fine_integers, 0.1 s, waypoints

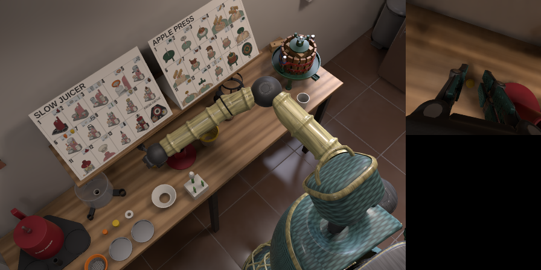R 750 326 814, 43 7 -90, 15 -99 0, 34. Base. Camera -47 446 2323, 45 -22 -87, -52 -85 -5
74974,32562,81411,-30187,-2271,-6900,3355,0,0,0

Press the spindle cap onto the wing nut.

75419,32691,79487,-30095,-2256,-6933,3356,1,3,-1
